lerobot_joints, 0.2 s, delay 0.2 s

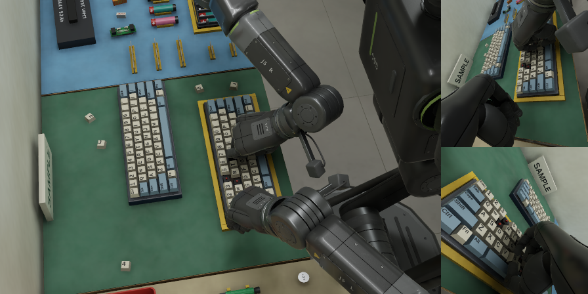R joints 100 -2 -109 121 63 -106 116, 326 6 28, 0 -34 -94, 100 0 0, 4, tips 17 32 106, 18 59 108, 6 43 72, -10 40 64, -21 40 58. L joints 86 76 -86 133 88 -52 -4, 350 196 74, 0 0 -100, -50 87 0, 0, tips 21 -44 80, 18 -48 125, 6 -44 74, -10 -40 66, -23 -39 60. Torso joints 261. Base. Camera 499 738 1115, -9 -57 -82, -99 17 -1
{"right_j1.pos": 100.1, "right_j2.pos": -1.7, "right_j3.pos": -108.6, "right_j4.pos": 120.8, "right_j5.pos": 63.3, "right_j6.pos": -106.0, "right_j7.pos": 116.1, "right_grip.pos": 4, "right_thumb_x.pos": 17.5, "right_thumb_y.pos": 32.2, "right_thumb_z.pos": 106.3, "right_index_x.pos": 18.1, "right_index_y.pos": 59.2, "right_index_z.pos": 108.0, "right_middle_x.pos": 6.3, "right_middle_y.pos": 43.1, "right_middle_z.pos": 72.2, "right_ring_x.pos": -9.7, "right_ring_y.pos": 40.3, "right_ring_z.pos": 63.9, "right_little_x.pos": -21.5, "right_little_y.pos": 39.8, "right_little_z.pos": 57.5, "left_j1.pos": 86.5, "left_j2.pos": 75.7, "left_j3.pos": -86.0, "left_j4.pos": 133.0, "left_j5.pos": 88.5, "left_j6.pos": -52.1, "left_j7.pos": -3.5, "left_grip.pos": 0, "left_thumb_x.pos": 21.3, "left_thumb_y.pos": -44.4, "left_thumb_z.pos": 80.3, "left_index_x.pos": 17.7, "left_index_y.pos": -48.0, "left_index_z.pos": 124.6, "left_middle_x.pos": 5.7, "left_middle_y.pos": -43.8, "left_middle_z.pos": 73.9, "left_ring_x.pos": -9.8, "left_ring_y.pos": -39.9, "left_ring_z.pos": 65.8, "left_little_x.pos": -22.5, "left_little_y.pos": -38.9, "left_little_z.pos": 59.6, "t1.pos": 260.9, "forward.pos": 0.0, "left.pos": 0.0, "turn_left.pos": 0.0}

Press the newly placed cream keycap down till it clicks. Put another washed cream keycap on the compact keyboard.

{"right_j1.pos": 100.2, "right_j2.pos": -1.6, "right_j3.pos": -108.5, "right_j4.pos": 120.9, "right_j5.pos": 63.4, "right_j6.pos": -106.0, "right_j7.pos": 116.0, "right_grip.pos": 9, "right_thumb_x.pos": 17.5, "right_thumb_y.pos": 29.7, "right_thumb_z.pos": 106.8, "right_index_x.pos": 18.1, "right_index_y.pos": 61.8, "right_index_z.pos": 108.0, "right_middle_x.pos": 6.2, "right_middle_y.pos": 43.1, "right_middle_z.pos": 72.6, "right_ring_x.pos": -9.8, "right_ring_y.pos": 40.3, "right_ring_z.pos": 63.9, "right_little_x.pos": -21.2, "right_little_y.pos": 39.3, "right_little_z.pos": 58.0, "left_j1.pos": 86.5, "left_j2.pos": 75.7, "left_j3.pos": -86.0, "left_j4.pos": 132.9, "left_j5.pos": 88.5, "left_j6.pos": -52.1, "left_j7.pos": -3.6, "left_grip.pos": 0, "left_thumb_x.pos": 21.0, "left_thumb_y.pos": -44.3, "left_thumb_z.pos": 80.8, "left_index_x.pos": 17.4, "left_index_y.pos": -48.4, "left_index_z.pos": 124.4, "left_middle_x.pos": 5.7, "left_middle_y.pos": -43.9, "left_middle_z.pos": 73.9, "left_ring_x.pos": -9.4, "left_ring_y.pos": -39.8, "left_ring_z.pos": 66.0, "left_little_x.pos": -22.5, "left_little_y.pos": -38.9, "left_little_z.pos": 59.5, "t1.pos": 260.8, "forward.pos": -0.1, "left.pos": 0.0, "turn_left.pos": 0.0}
